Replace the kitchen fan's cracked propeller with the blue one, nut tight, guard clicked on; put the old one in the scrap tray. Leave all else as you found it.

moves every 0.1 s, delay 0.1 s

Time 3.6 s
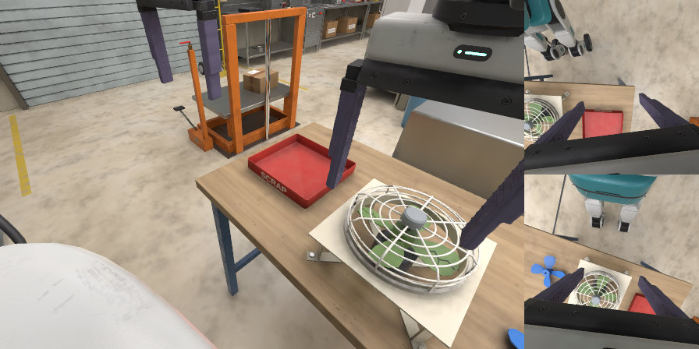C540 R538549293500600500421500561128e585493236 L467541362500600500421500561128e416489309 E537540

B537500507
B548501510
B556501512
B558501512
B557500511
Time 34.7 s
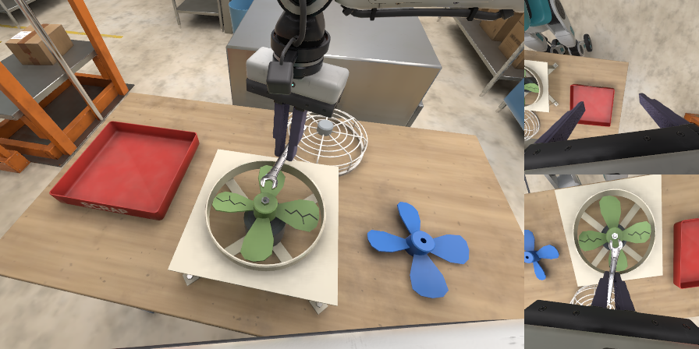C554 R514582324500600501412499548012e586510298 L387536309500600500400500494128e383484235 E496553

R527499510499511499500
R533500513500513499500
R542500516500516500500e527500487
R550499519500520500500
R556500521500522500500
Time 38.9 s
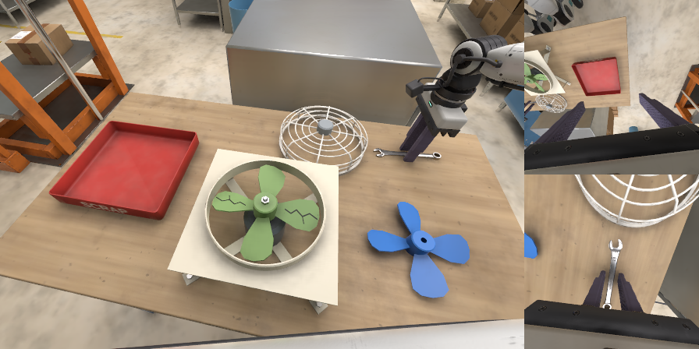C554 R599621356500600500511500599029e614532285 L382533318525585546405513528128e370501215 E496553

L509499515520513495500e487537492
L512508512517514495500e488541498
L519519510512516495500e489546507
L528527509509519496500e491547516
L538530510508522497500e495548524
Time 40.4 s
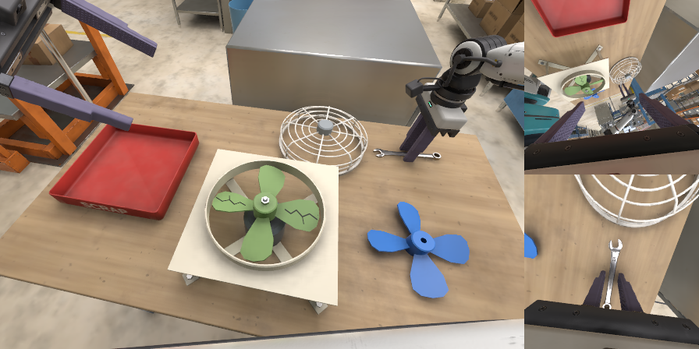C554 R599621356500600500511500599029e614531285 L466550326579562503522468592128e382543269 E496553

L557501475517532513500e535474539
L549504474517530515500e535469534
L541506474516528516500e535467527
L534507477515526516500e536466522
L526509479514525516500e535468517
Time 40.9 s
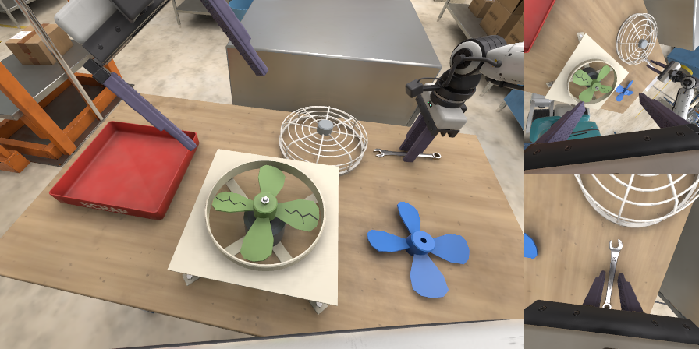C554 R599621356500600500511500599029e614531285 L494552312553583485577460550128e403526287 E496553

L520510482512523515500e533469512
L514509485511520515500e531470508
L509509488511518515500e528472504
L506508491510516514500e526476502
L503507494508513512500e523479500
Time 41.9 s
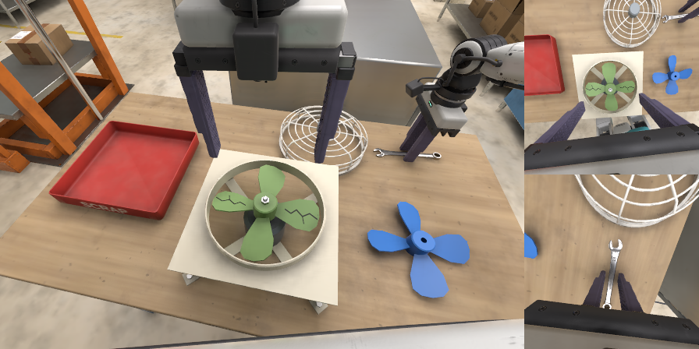C554 R599621356500600500511500599029e614531285 L503560302502600499599498488128e428502291 E496553

hold
hold
hold
R500482500 L500519500499500500460
R500465499 L500539500499500500460e497517506
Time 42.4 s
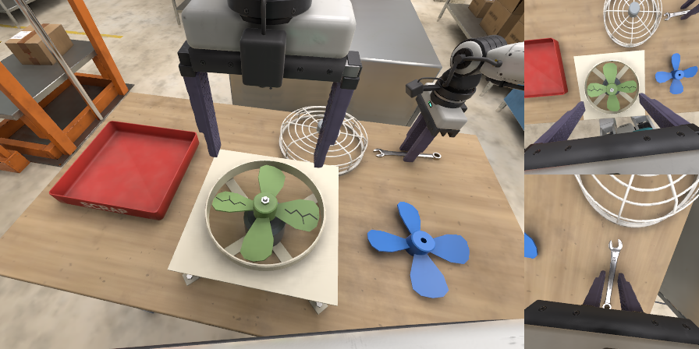C554 R599618356500600500511500599029e614530285 L503563302500600500599500487128e429504291 E496553

R498458496 L500546500500500500460e497518506
R497461491499498500532 L500544500500501500460e498519506
R495469480499493500500 L500538500500501499460
R491479468500487500500 L500532501500500499460
R489489460500484500500 L500524500500500500470
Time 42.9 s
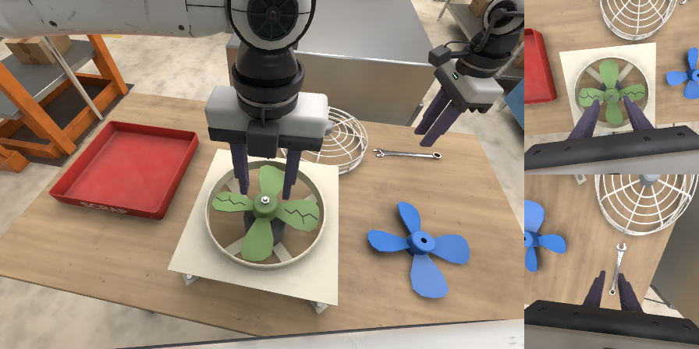C554 R597599347500600501500499600029e622522276 L503585302500600499599500486037e428514294 E496553

R488497456499484501500 L501518500500500500470
R487501450499482501500 L500510500
R485501445499481500500
R485501444499480500500
R485501446498480500500
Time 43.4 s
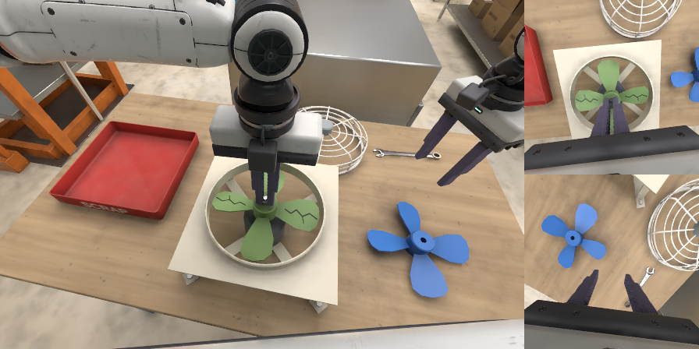C554 R589598319500600501466499594061e633526258 L503589302500600499599500486007e428516295 E496553

R486501450498482500500
R488501456499485500500
R490501464499487501500
R492501471498490501500
R494503478498492500500
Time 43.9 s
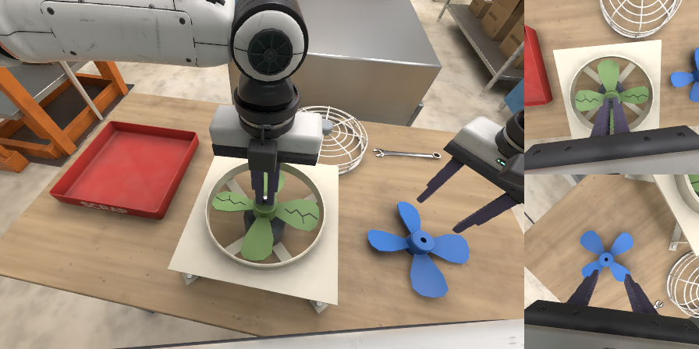C554 R583598297500600501442499582061e638530245 L503589302500600499599500486007e428516295 E496553

R496506485499494500500
R498510492
R499512496499499501500
R500508499
hold
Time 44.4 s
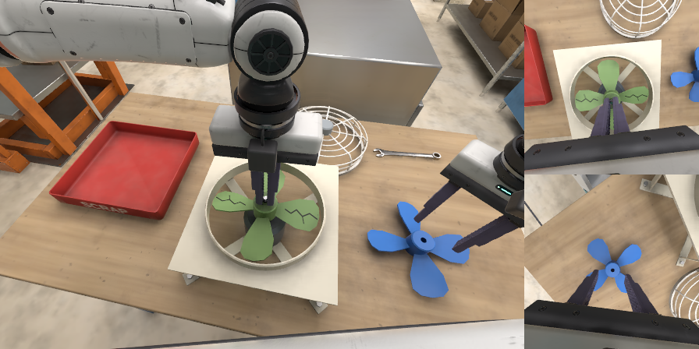C554 R582603292499600500437500578061e638531243 L503589302500600499599500486007e428516295 E496553

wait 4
R500501501
hold
R500500501
hold
hold
L500503500
L500500500500500500519
hold
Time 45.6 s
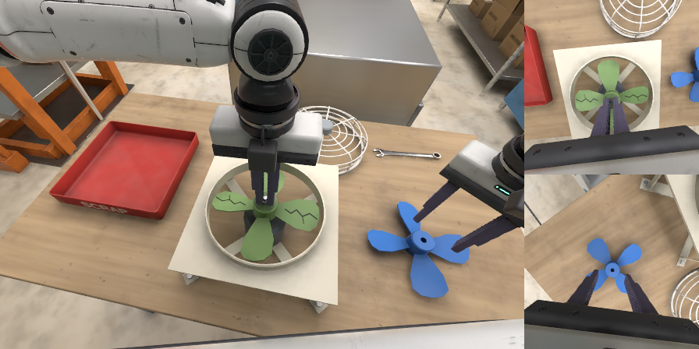C554 R582603293499600500437500578061e638531243 L503589302500600499599500486007e428516295 E496553

hold
hold
hold
hold
hold
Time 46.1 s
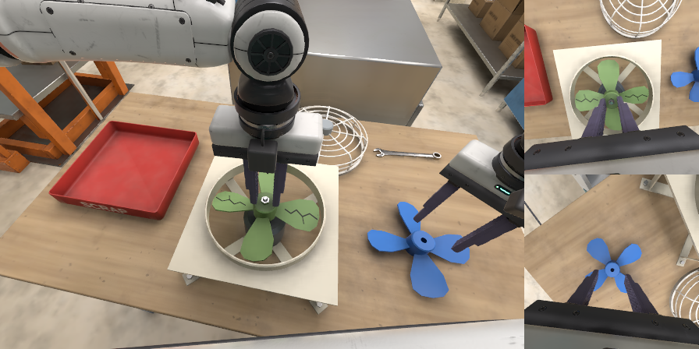C554 R582603293499600500437500578061e638531243 L503589302500600499599500486026e428516295 E496553

L500501500
L500502500
L500503500
L500503500
L500502500
L500501500
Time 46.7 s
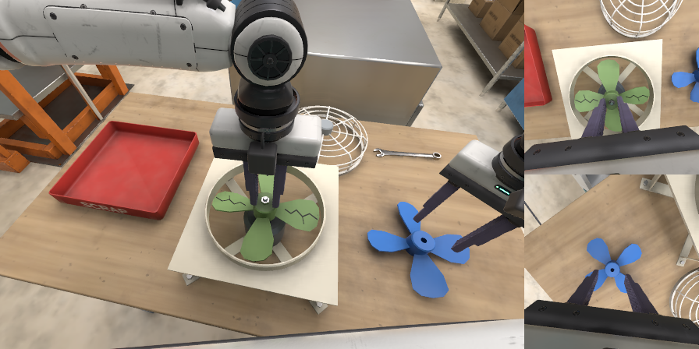C554 R582603293499600500437500578061e638531243 L503590302500600500599500486026e428517295 E496553

L500501500500500500481
hold
hold
hold
hold
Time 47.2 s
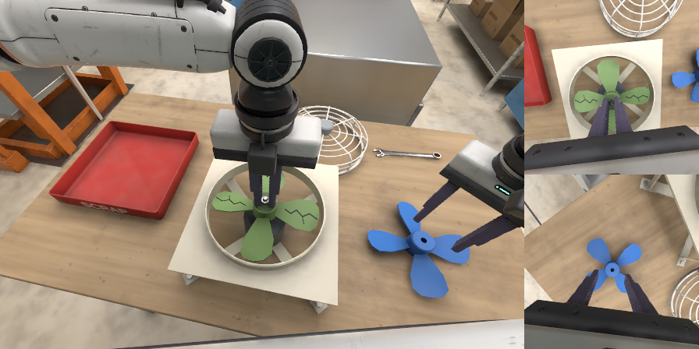C554 R582603293499600500437500578061e638531243 L503590302500600499599500486012e428517295 E496553

hold
L500500500500500500495
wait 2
R497511499 L500500500500476500500e502494499
R495521499500499499500 L500500500500452500500
R496523499 L500500500500443501500e502490498
R498519499 L500500500500443501500
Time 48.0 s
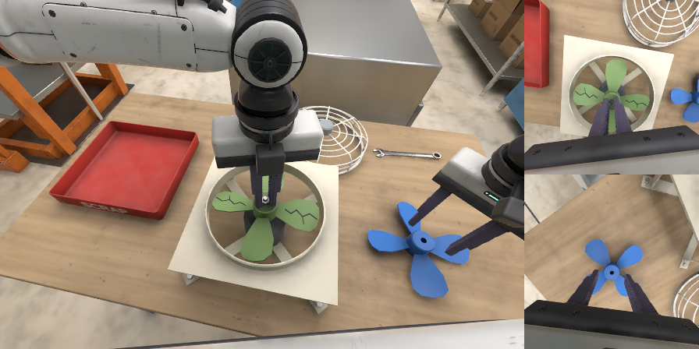C554 R580609292500600500437500577061e637532245 L503590302500600500595500532012e428514295 E496553

R500515499 L500500500500443501500e503490498
R500511500 L500500500500443500500
R500506500 L500500500500443500500e503489497
R500502500 L500500500500443500500
L500500500500443501500
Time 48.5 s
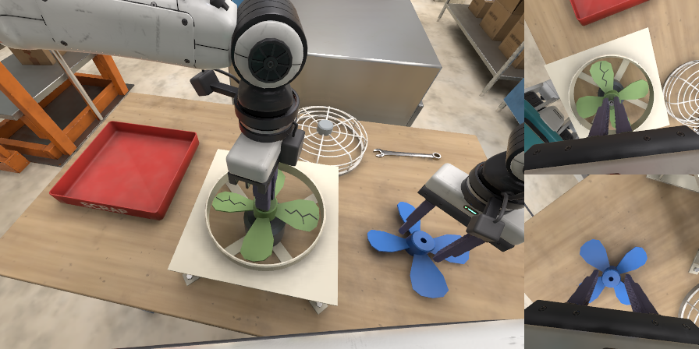C554 R580615292500600500437500577061e637532246 L503590302500600500516500599012e429508293 E496553

L500500500500443501500e505486496
L500500500500443500500
R501500500500500500462 L500500500500442500500
L500500500500443500500e505487495
Re500497501 L500500500500443500500
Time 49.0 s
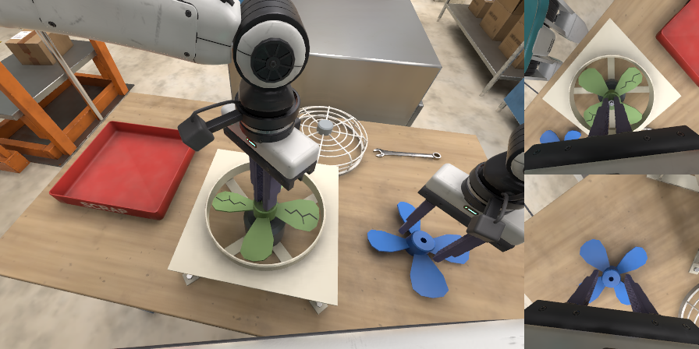C554 R580615292500600500437500577059e637532246 L503590302500600500419500559012e432502291 E496553

L500500500500443500500
L500500500500443500500
L500500500500443500500e507486492
L500500500500443500500
L500500500500443500500e509484490
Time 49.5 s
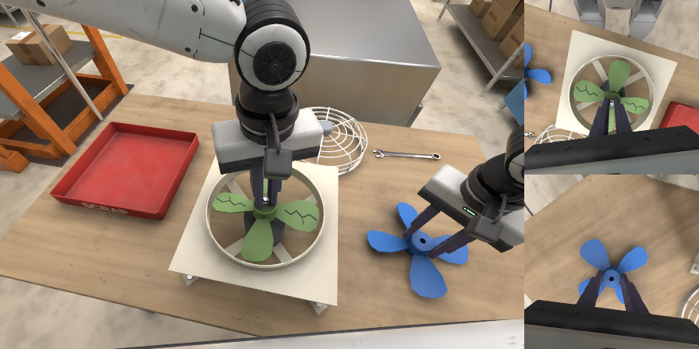C554 R580615292500600500437500577042e637532246 L503590302500600500410500456012e435494287 E496553

Re500498501 L500500500500447500510
L500500500500467500509
L500500500500488500500
hold
hold
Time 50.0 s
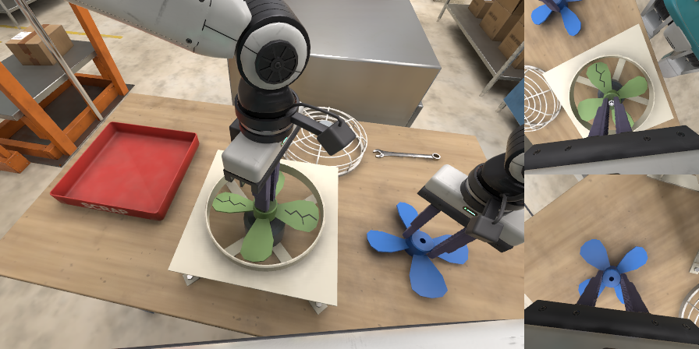C554 R580616292500600500437500577042e637532246 L503591302500600499453500412018e438489285 E496553

hold
hold
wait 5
L500500500500524500500
L500500501500549500500
L500500501500557500500e491517508
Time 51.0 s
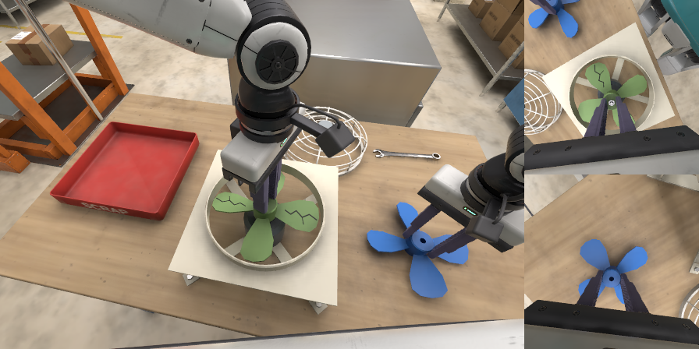C554 R580616292500600500437500577042e637532246 L503591302500600500432500427021e435493287 E496553

L500500500500557500500
L500500499500557500500e494514506
L500500500500557500500
L500500500500557500500
L500500500500557500500e496514506
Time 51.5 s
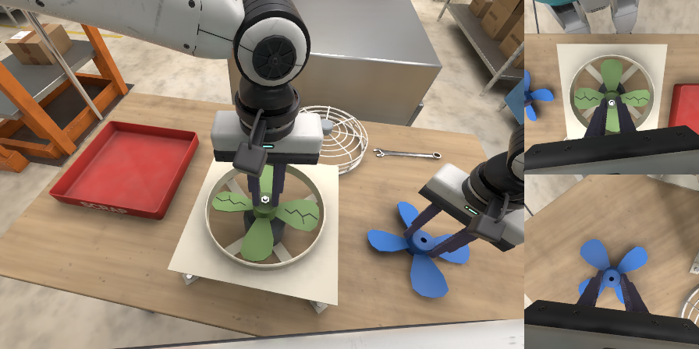C554 R580615292500600500437500577042e637532246 L503590302500600500403500526021e432501291 E496553

L500500500501557500500
L500500500501557500500e497511504
L500501500500558500500
L500501500500557501500e499512504
L500500500500557500500
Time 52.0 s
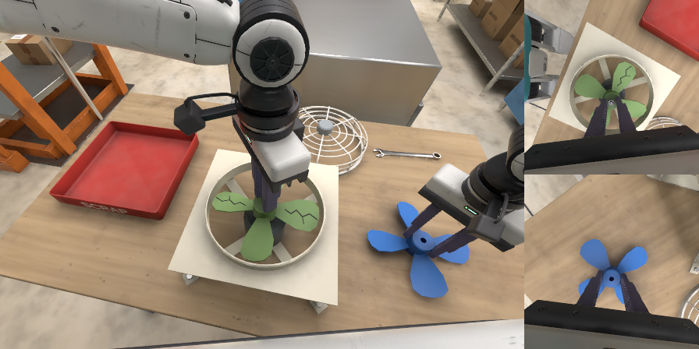C554 R580615292500600500437500577042e637532246 L503590302500600500479500598021e430508293 E496553

L500499500500557500500e497508502
L499500500500557500500
L501500500500558500500
L500501500500557500500e500508502
L500500500500557500500
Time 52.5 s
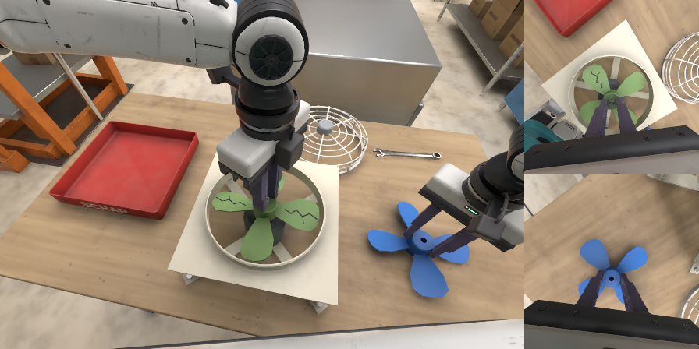C554 R580615292500600500437500577042e637532246 L503590302500600499577500564021e429513294 E496553

L500500500500557500500
L500500500500557500500e500508502
L500500500500557500500
L500500500500558500500e499505501
L500500500500558500500
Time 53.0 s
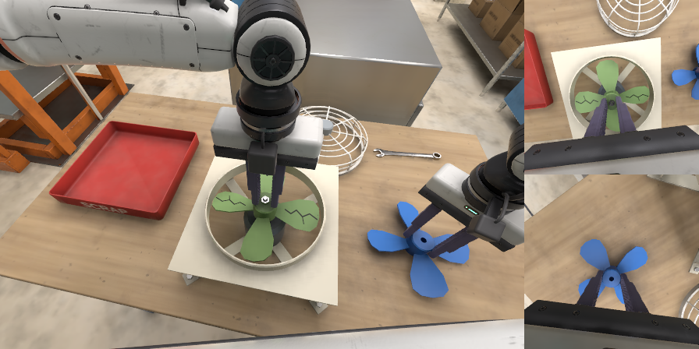C554 R580615292500600500437500577042e637532246 L503590302500600500592500462021e429518295 E496553

L500500500500553500486
L500501500500533499500
hold
L500500500500501500500
hold
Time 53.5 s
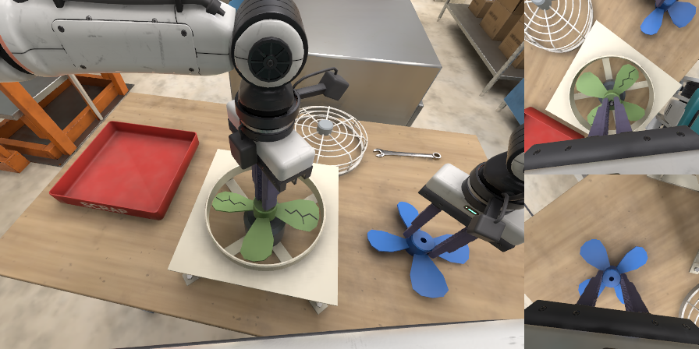C554 R580615292500600500437500577042e637532246 L503590302500600500552500415012e428520296 E496553

hold
hold
hold
L500500500500476500500e500494499
L500500500500452500500
L500500500500444500500e500490498
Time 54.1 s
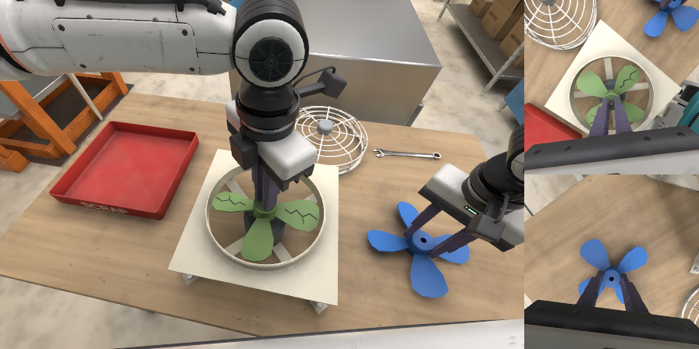C554 R580615292500600500437500577042e637532246 L503590302500600500572500431012e428519296 E496553

L500500500500443500500
L500500500500443500500
L500500500500443500500
L500500500500443500500e503490498
L500500500500443501500
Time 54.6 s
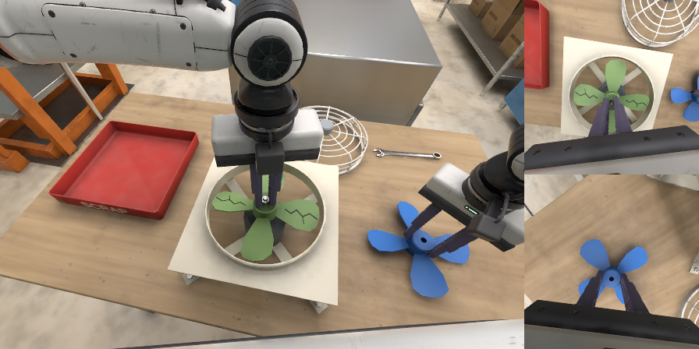C554 R580615292500600500437500577042e637532246 L503590302500600500595500531012e428514295 E496553

L501500500500443500500
L501500500500443500500e504490498
L501500500500443500500
L501500500500443500500e503488497
R500500500 L501500500500443500500
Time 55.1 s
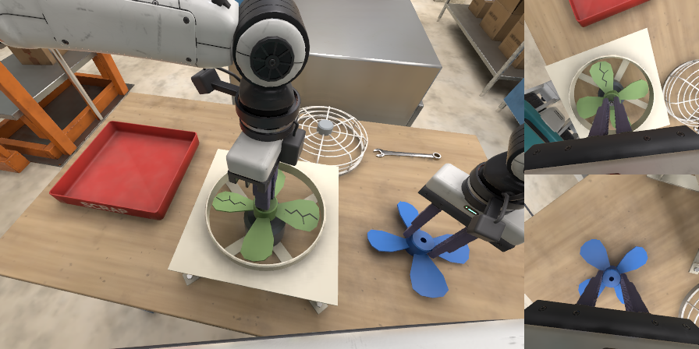C554 R580615292500600500437500577042e637532246 L503590302500600500517500599012e430509293 E496553

L501500500500442500500
L501500501501443500500e504488496
L501500501501443500500
L501500501500443500500e504486495
L501500501500443500500
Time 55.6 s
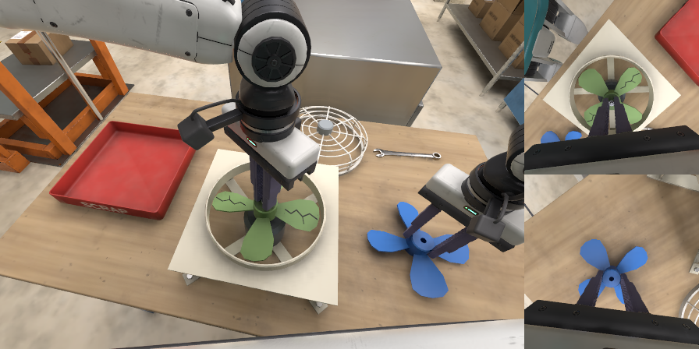C554 R580615292500600500437500577042e637532246 L503590302499600500420500560012e432502291 E496553

L501500501501443500500e505485494
R500500500 L501500501501443500500
L500500501501443500500e507484492
L500500501501443500500
L500500501501443500500e508483491
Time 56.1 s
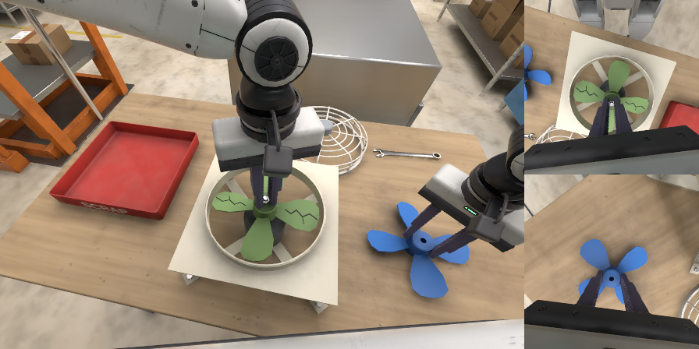C554 R580615292500600500437500577042e637532246 L503590302500600500409500458012e435494288 E496553

L500500501501446500510
L500500501501467500509
L500500501500489500500
hold
hold
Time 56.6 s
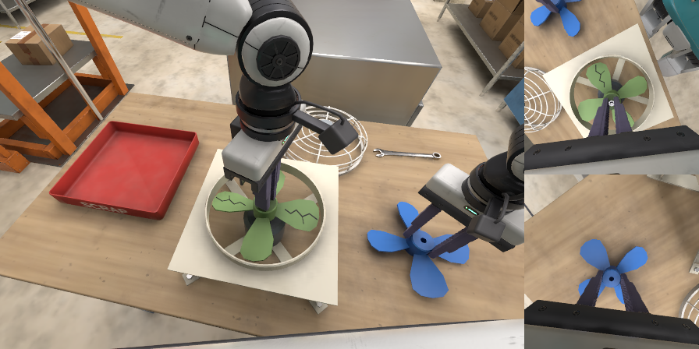C554 R580615292500600500437500577042e637532246 L503590302500600499452499412016e437490285 E496553

hold
hold
hold
L500500500500524500500e497504502
L499500500500548500500
L499500500500557500500
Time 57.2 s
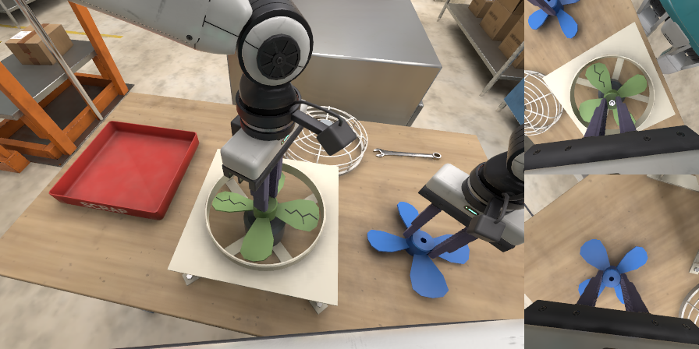C554 R580615292500600500437500577042e637532246 L503590302500600500431500427021e435493287 E496553

L500500500500557500500e492515508
L500500500500557500500
L500500500500557500500e495514506
Re500498500 L500500500500557500500
L500500500500557500500
